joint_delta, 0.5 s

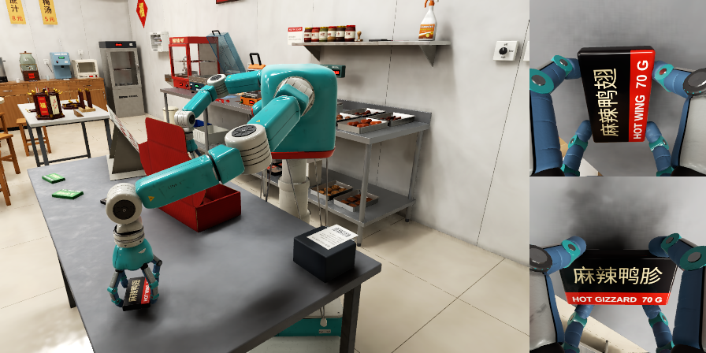R joints 75 41 -89 93 82 -69 121, 455 -155 39, -1 0 -100, 61 -79 0, 78, tips 0 -45 123, 45 0 123, 0 46 123, -46 0 123. L joints 33 72 -40 50 85 -75 35, 407 687 34, -1 1 -100, -57 -82 -1, 75, tips 0 44 123, 46 0 123, 0 -44 123, -47 0 123. Torso joints 475. Base. Camera 128 1338 547, -1 -94 -35, -100 1 -1

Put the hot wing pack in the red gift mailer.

R569599533657558442558486t500510499i482500497m500482498r517500498 L520577529578521421532485t500488498i483500498m500517497r516500498
